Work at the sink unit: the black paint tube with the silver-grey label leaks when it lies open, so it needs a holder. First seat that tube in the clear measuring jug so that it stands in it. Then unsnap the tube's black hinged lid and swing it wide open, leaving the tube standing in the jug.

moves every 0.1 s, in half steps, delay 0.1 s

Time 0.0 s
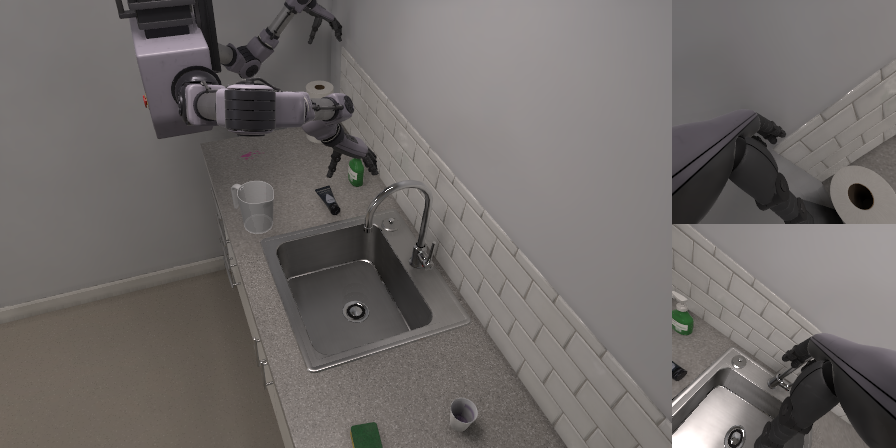C543 R515718539500600500594500534096t515488623i526605624m505606625r484606622l460602603e461630467 L497709733500600500406500466096t515512623i526395624m505394625r484394622l460398603e424717697

hold
E509499
E531495
E562490
E594485
E622480
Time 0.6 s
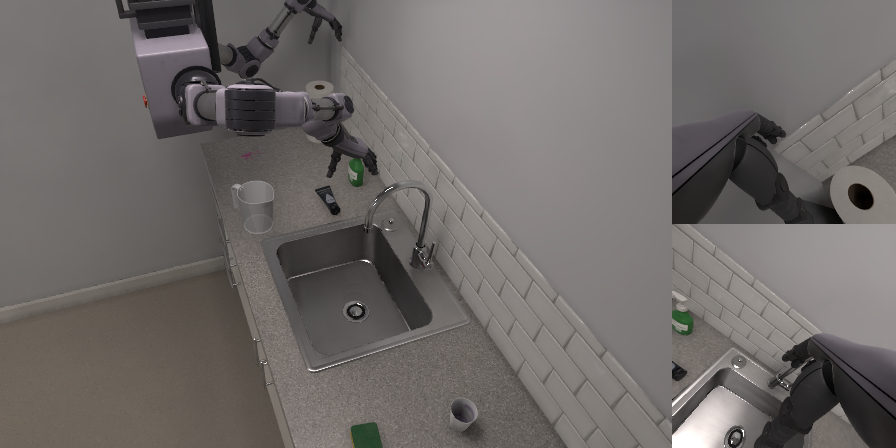C543 R515718539500600500594500534096t515488623i526605624m505606625r484606622l460602603e461630467 L497709733500600500406500466096t515512623i526395624m505394625r484394622l460398603e424717697

E639478
E646477
E638478
E620480
E592485
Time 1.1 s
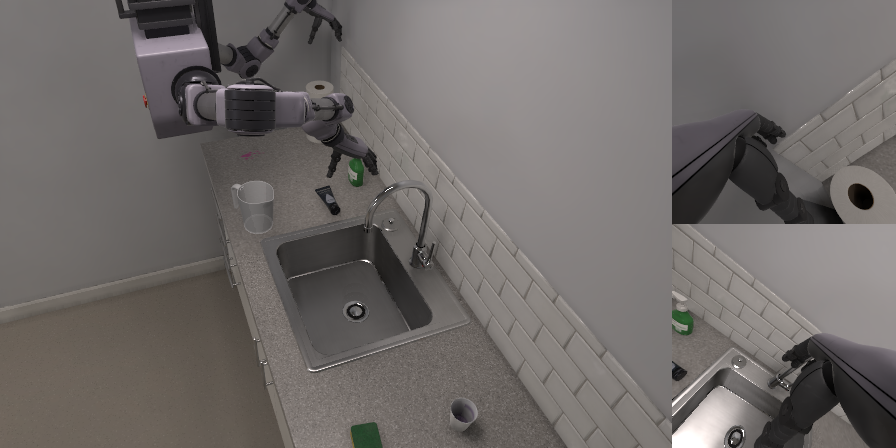C543 R515718539500600500594500534096t515488623i526605624m505606625r484606622l460602603e461630467 L497709733500600500406500466096t515512623i526395624m505394625r484394622l460398603e424717697

E556491
hold
hold
hold
hold
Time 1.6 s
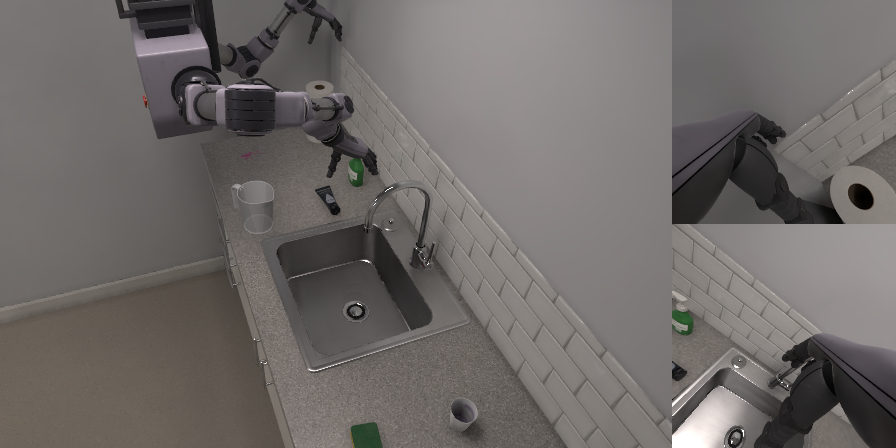C543 R515718539500600500594500534096t515488623i526605624m505606625r484606622l460602603e461630467 L497709733500600500406500466096t515512623i526395624m505394625r484394622l460398603e424717697

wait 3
Lr500501500
Lr502518501l501505503
Lr504548490l507532506
Lr505563461l512559488
Lr503545449l511556462
Ll506531451
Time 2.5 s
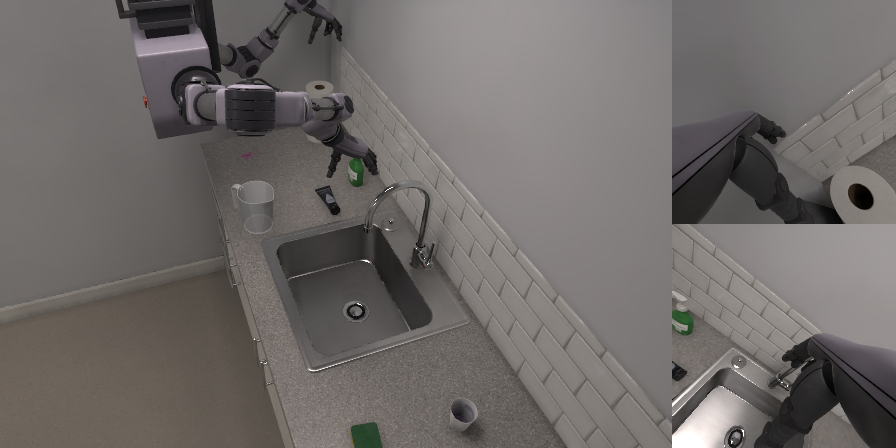C543 R515718539500600500594500534096t515488623i526605624m505606625r484606622l460602603e461630467 L497709733500600500406500466096t515512623i526395624m505394625r489453599l470445603e424717697

Lr500502479l501507468
Lr500500492l500500490
Lr500500495l500500497
Rm500495500r500499500
Rm500471496r502482501l501495503
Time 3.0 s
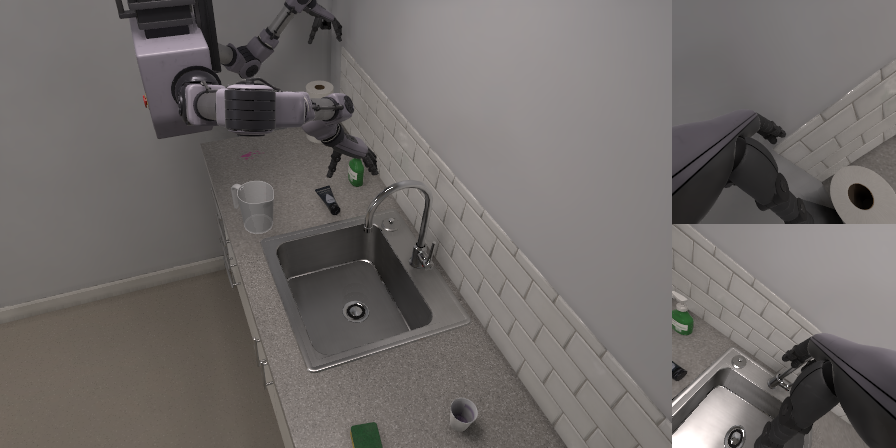C543 R515718539500600500594500534096t515488623i526605624m505606625r484606622l460602603e461630467 L497709733500600500406500466096t515512623i526395624m505394625r489460566l473463561e424717697

Rm500446477r504452489l507468506
Ri500499500m500447460r505438461l512441488
Rm500468455r503456449l511444462
Rm500489470r501482461l506469451
Ri500501500r500497480l501493468
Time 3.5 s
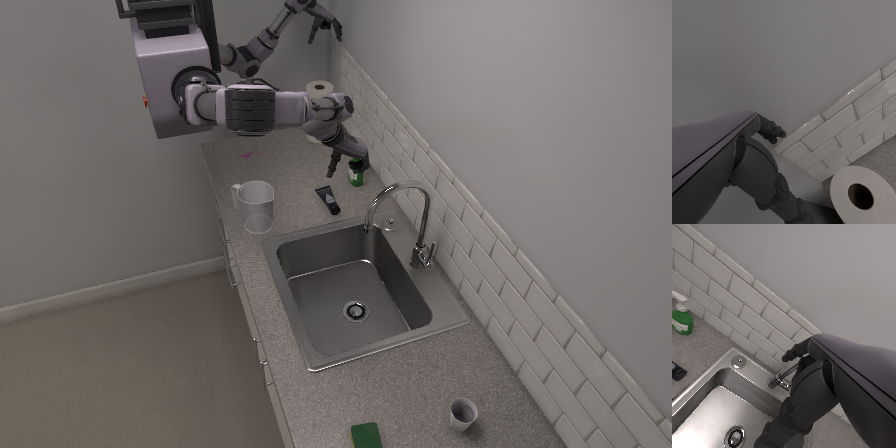C543 R515718539500600500594500534072t515488623i526604625m505545582r489541579l473539582e461630467 L497709733500600500406500466096t515512623i526395624m505394625r489460566l473463560e424717697

Rr500500492l500500490
Rr500500495l500500497
B494499501
B482497502
B469495503
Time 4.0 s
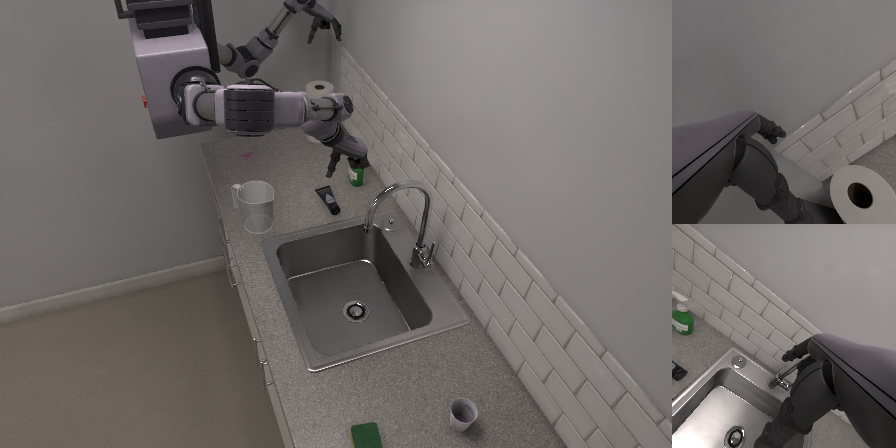C543 R514718538500600500594500534072t515488623i526605625m505544574r489540566l473537560e460630467 L495709732500600500406500466096t515512623i526395624m505394625r489460566l473463560e423717696

B458493504
B448491505
B443491506
B440490506
B441490506
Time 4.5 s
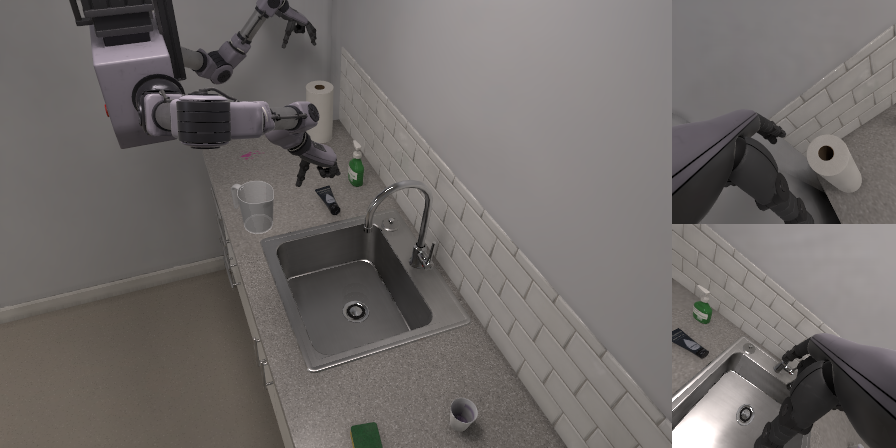C543 R491718527500600500593500536072t515488623i526605625m505544574r489540566l473537560e441630456 L469709721500600500407500464096t515512623i526395624m505394625r489460566l473463560e400717685

B445491506
B454493505
B463494504
B475496502
B488498501
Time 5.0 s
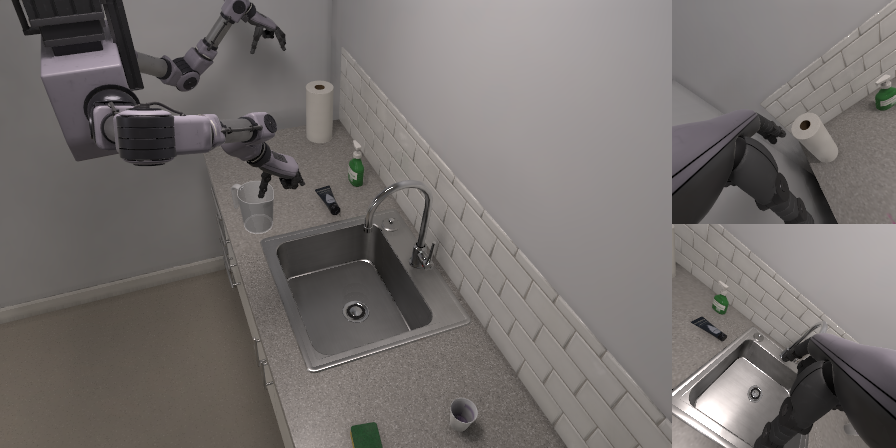C543 R468719516500600500593500537072t515488623i526605625m505544574r489540566l473537560e419630443 L443709709500600500407500463096t515512623i526395624m505394625r489460566l473463560e373717671

B498497501
B502491502
B502484504
B502476506
B502468508
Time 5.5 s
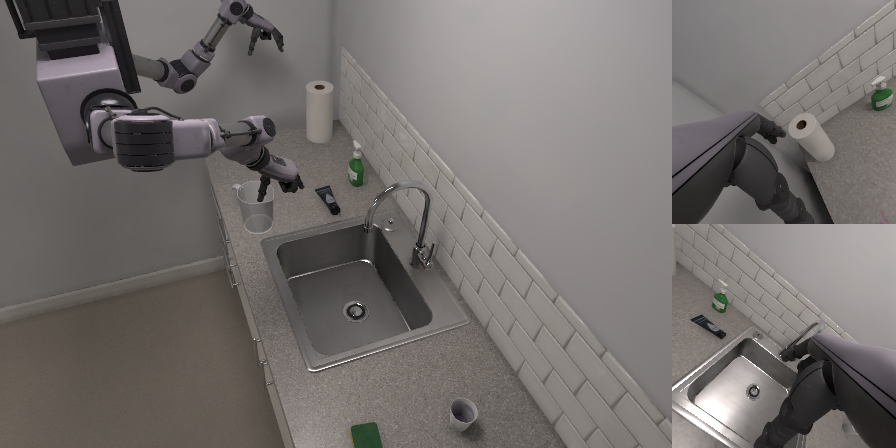C543 R470718512500600500592500538072t515488623i526605625m505544574r489540566l473537560e419630439 L442709705500600500408500462096t515512623i526395624m505394625r489460566l473463560e371717666

B503461510
B503455512
B504450513
B504444515
B505440516
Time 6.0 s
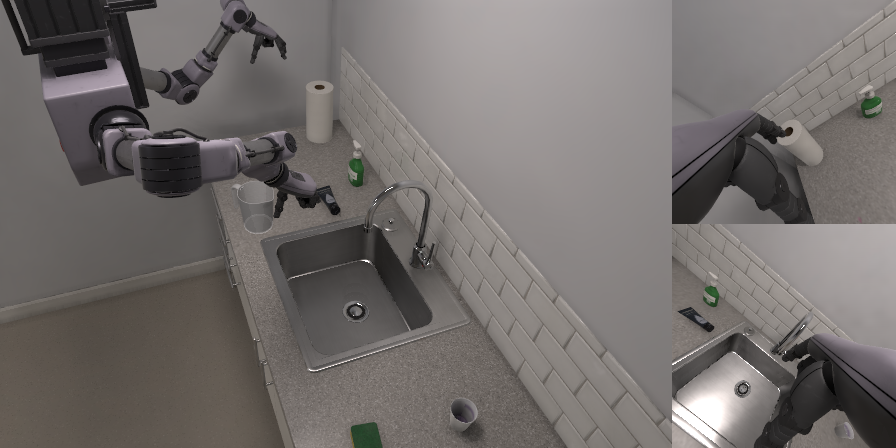C543 R483719496500600500591500542072t515488623i526605625m505544574r489540566l473537560e434630422 L447709688500600500409500458096t515512623i526395624m505394625r489460566l473463560e377717648

B506436517
B506434517
B506430518
B506430518
B506430518
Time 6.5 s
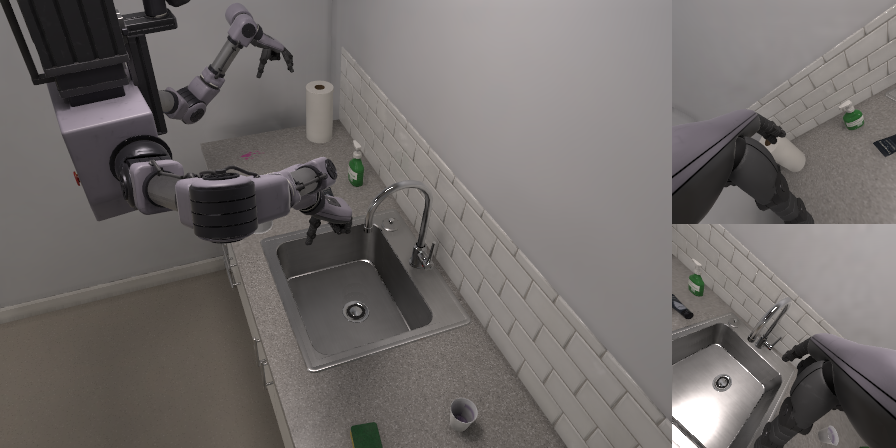C543 R504718473500600500588500548072t515488623i526605625m505544574r489540566l473537560e459630396 L455709662500600500412500452096t515512623i526395624m505394625r489460566l473463560e387717618

B506432518
B506432518
B506435517
B505438516
B505442515
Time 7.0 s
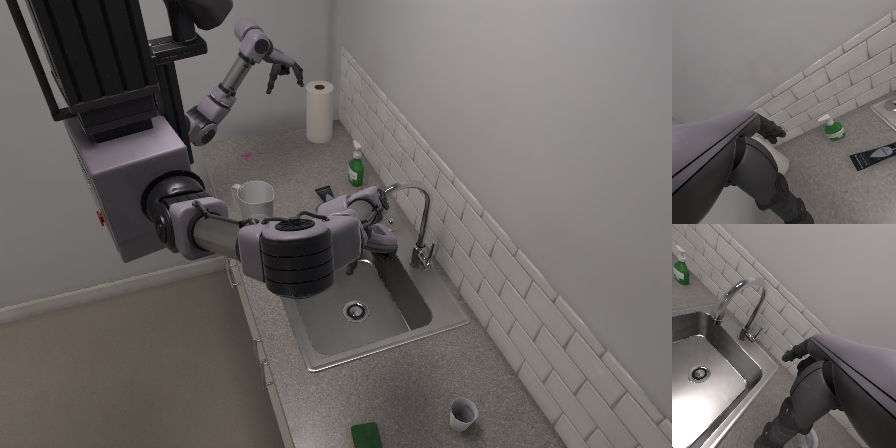C543 R527718451500600500584500554072t515488623i526605625m505544574r489540566l473537560e488630371 L465709636500600500416500446096t515512623i526395624m505394625r489460566l473463560e401717587

B504448514
B504452513
B504458511
B503466509
B502472507
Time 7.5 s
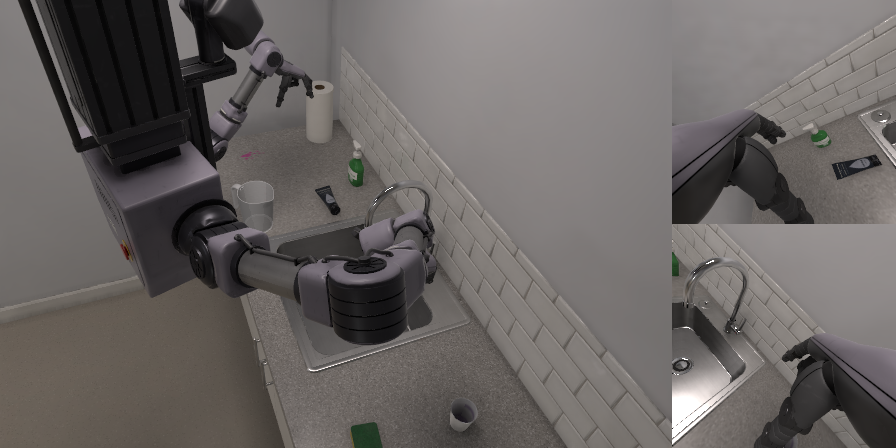C543 R544718436500600500581500558072t515488623i526605625m505544574r489540566l473537560e510630354 L473709618500600500419500442096t515512623i526395624m505394625r489460566l473463560e412717565

B501479505
B501486504
hold
hold
hold
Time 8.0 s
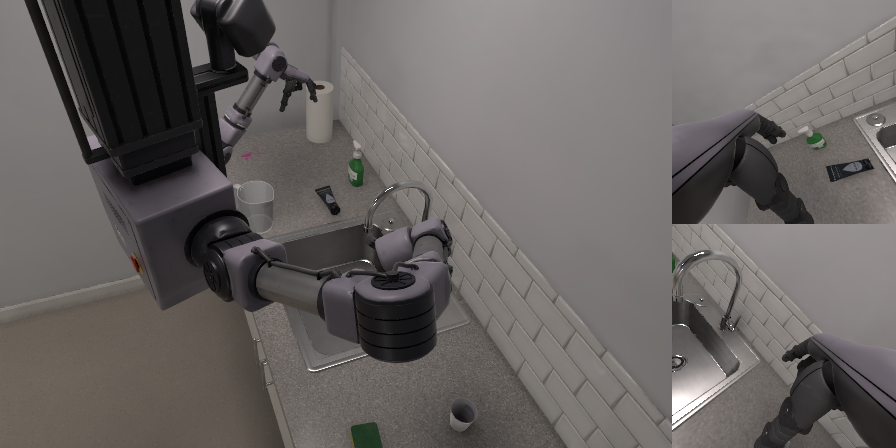C543 R549718432500600500580500559072t515488623i526605625m505544574r489540566l473537560e518630348 L476709613500600500420500441096t515512623i526395624m505394625r489460566l473463560e416717557

hold
hold
L509522492504502502500t500497501i500503501m500503500
L519548486510506505500t500494501i499506501m500507500
L528570478517510508500t500491501i499509501m500510500
L532578475518510510500t500489501i499510500m500511500
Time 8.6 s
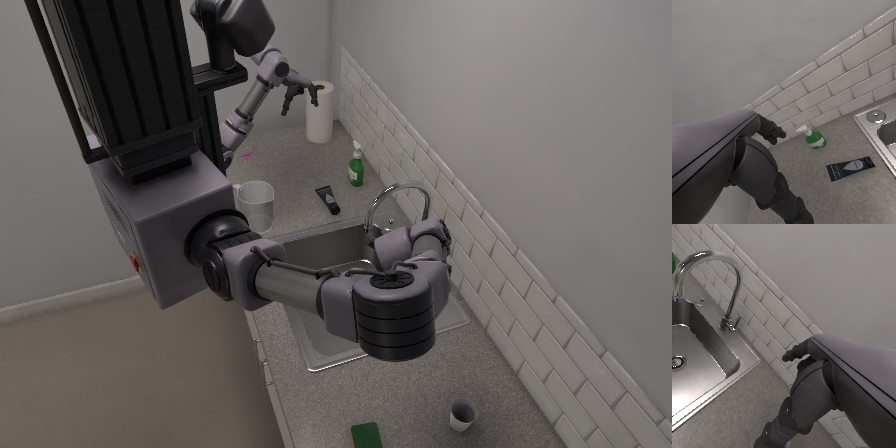C543 R549718432500600500581500559072t515488623i526605625m505544574r489540566l473537560e518630348 L478714611498600504418500442096t515510624i526398625m505397625r489460566l473463560e418721554

L536588471518512510500t500489500i499510500m500510500
L534586472520512509500t500489501i500504500m500505500r500500499l500499499
L534588472521512511500t500501500i500499500m500501500r500500501
L535588473520510509500t500501500i500501500m500502500r500500501
L537588472520512509500t500492500i500504500m500505500r500501500
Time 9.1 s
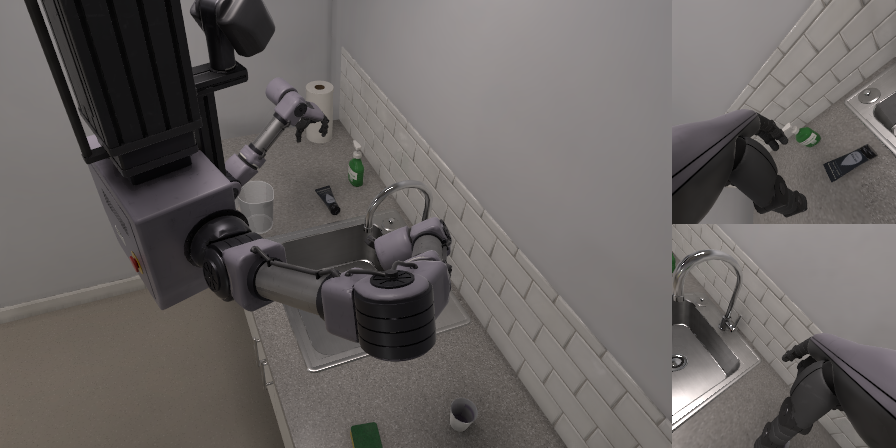C543 R549718432500600500581500559072t515488623i526605625m505544574r489540566l473537560e518630348 L486735606491598520413502451071t515495625i524409626m505409625r489460565l473462559e424734535

L534586472520512509500t501473498i499513500m500513499r500500497l500500498
L534588472521510511500t500501500i500500499m500499500r500500499l500500501
L534590472521512511500t500508499i500497499m500496500r500500501
L534586474520512509500i501494500
L532584475520510509500r500500501
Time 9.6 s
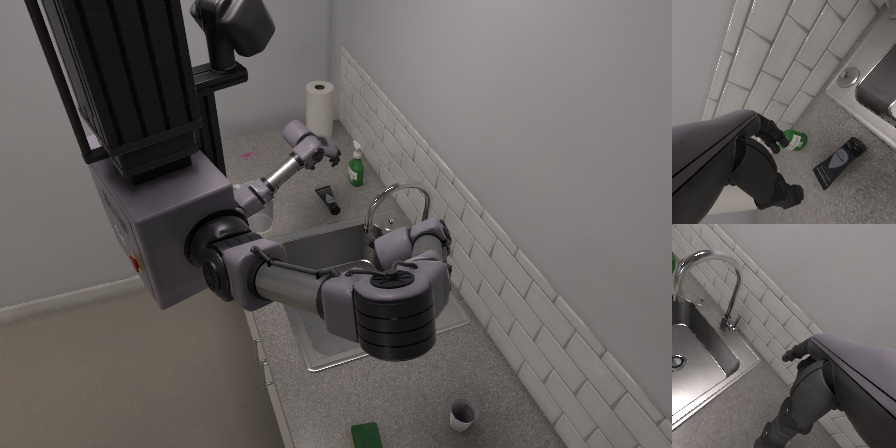C543 R549718432500600500581500559072t515488623i526605625m505544574r489540566l473537560e518630348 L496761598485590541407502462062t515490625i524413625m505413625r489460565l473462559e429742516

L528570478516508507500t500502500
L522554482512508504500
L511530491507506503500
L503510498
L501500502
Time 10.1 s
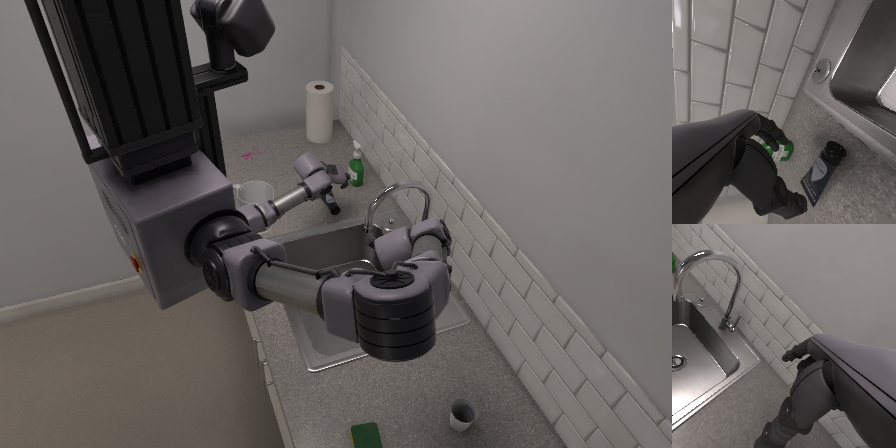C543 R549718432500600500581500559072t515488623i526605625m505544574r489540566l473537560e518630348 L503778593483583553405500470070t515496624i524411626m505411625r489460566l473462560e430743506

hold
hold
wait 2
L498500501
hold
hold
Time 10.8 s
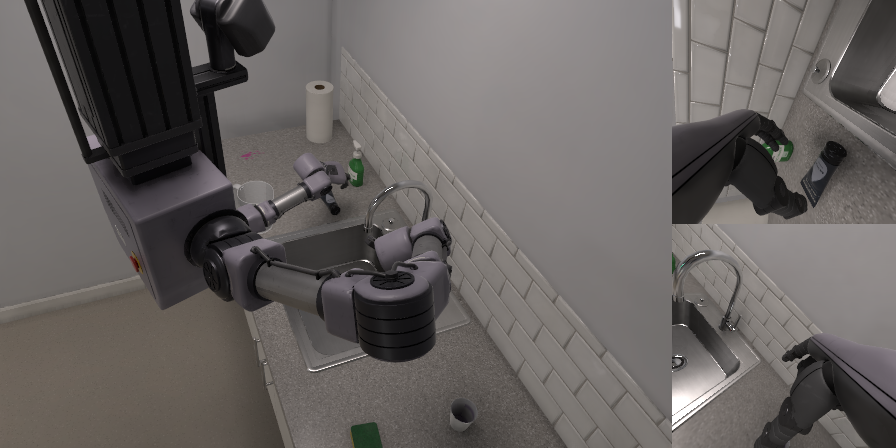C543 R549718432500600500581500559072t515488623i526605625m505544574r489540566l473537560e518630348 L503778593483583554405500470070t515496624i524411626m505411625r489460566l473462560e430744507

hold
L503520505502498496500t500496500i500503500m500504500
L506540510503498493500t500495500i499506500m500505500
L507556512504498491500t500495500i500504500m500505500
L510562515505498490500t500495500i500504500m500505500
L506562513504498491500t500496500i500504500m500505500
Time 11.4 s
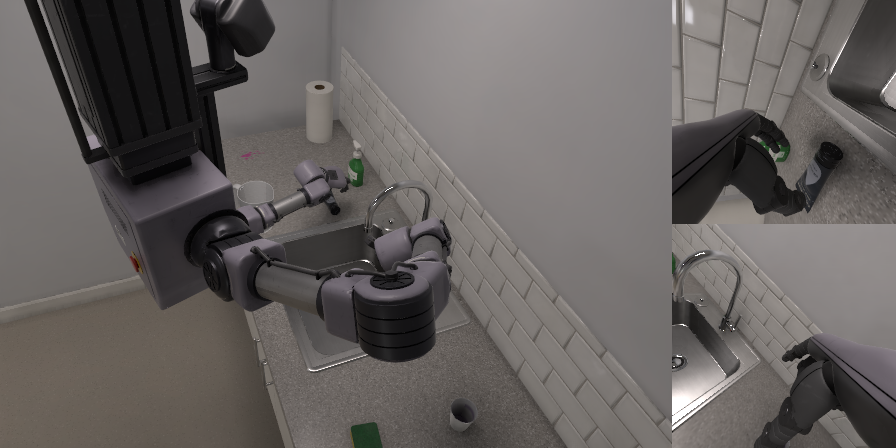C543 R549718432500600500581500559072t515488623i526605625m505544574r489540566l473537560e518630348 L504785595486582555405505469062t515492624i524415626m505415625r489460566l473462560e429744508

L505554511503498493500t500496500i500502500m500502500
L503544505502500496500t501482498i499509499m500508498r500500498l500500498
L503538501501500497500t500499500i500502500m500501500r500499500l500501500
L501530502501500497500t500490499i500506500m500506500r500500499l500500499
L499524503t499508500i500497500m500497501r500500501l500500501
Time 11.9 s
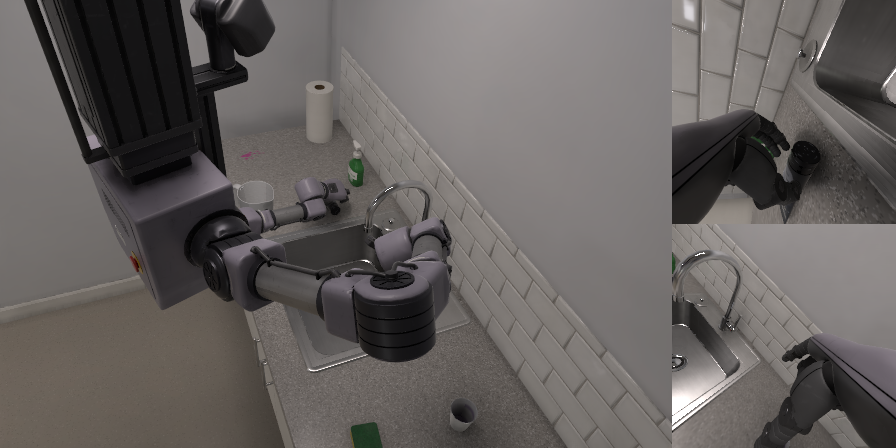C543 R549718432500600500581500559072t515488623i526605625m505544574r489540566l473537560e518630348 L505799597489582556406510467041t516479624i523423625m505423624r489460565l473462559e430742511

L498516501t500505500
hold
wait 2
Lt500498500i500502500m500501500
Lt500494500i500505500m500505500
hold
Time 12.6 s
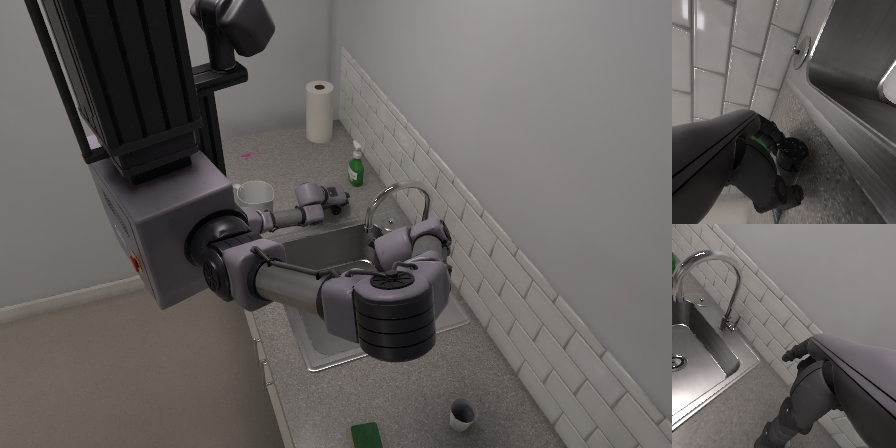C543 R549718432500600500581500559072t515488623i526605625m505544574r489540566l473537560e518630348 L505803598490582557406511468051t515486624i523420625m505420625r489460566l473462560e430742512

Li500505500m500505500
Lt500497500i500505500m500505500
Lt500497500m500505500
Li500504500m500505500
Lt500501500i500504500m500499500
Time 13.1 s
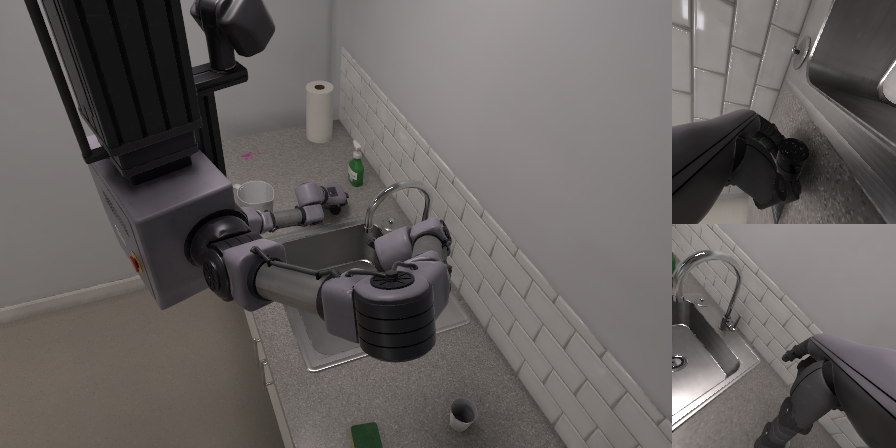C543 R549718432500600500581500559072t515488623i526605625m505544574r489540566l473537560e518630348 L505803598490582557406511468037t515480624i523427625m505427625r489460566l473462560e430742512

Lt500493499m500503499
Lt502475494i499510498m500511496r500500498l500500498
Lt504460486i499517495m500519493r500500497
Lt505457482i498521493m500521491l500500497
L500494500t505457481i498523492m500523491r500500497
